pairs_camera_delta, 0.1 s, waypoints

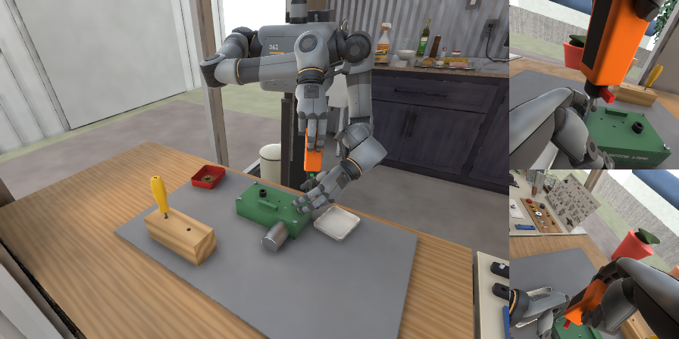R 148 -69 649, 4 85 52, -15 52 -84, 36, tips 16 20 123, 26 73 125, 6 73 125, -14 43 56. L 135 74 750, -73 41 55, 33 -49 80, 80, tips 17 1 124, 28 -95 125, 6 -95 124, -13 -40 66. Camera 548, -4 -85 -53

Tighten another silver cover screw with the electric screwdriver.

R: position x=+0 y=+7 z=+3 rotation rx=+0.8 ry=+0.0 rz=-0.1 grip=-15 thumb thumb_x=+3 thumb_y=+31 thumb_z=-10 index index_x=-1 index_y=-16 index_z=-4 middle middle_x=+0 middle_y=-15 middle_z=-5 ring ring_x=+0 ring_y=+0 ring_z=+0 | L: position x=+1 y=+3 z=+2 rotation rx=+0.9 ry=+0.2 rz=-0.3 grip=+1 thumb thumb_x=+0 thumb_y=+0 thumb_z=+0 index index_x=+0 index_y=+1 index_z=+0 middle middle_x=+0 middle_y=+0 middle_z=+1 ring ring_x=+0 ring_y=+0 ring_z=+0
